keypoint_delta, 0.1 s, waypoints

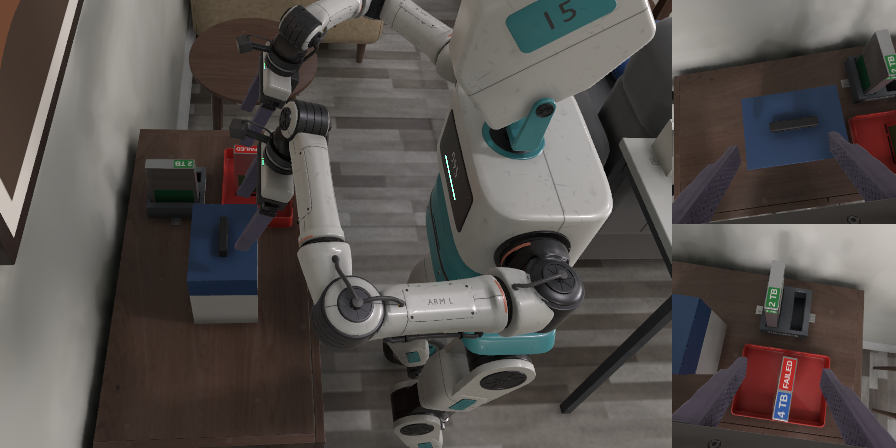R -94 963 956, -38 93 -3, -7 0 100, 90. L -78 937 695, -37 93 -3, -6 0 100, 108. Base. Camera 1206, 7 80 59, 100 -9 0

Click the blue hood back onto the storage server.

R500501500500499501500499501 L521484493501500499502499499 B500500500
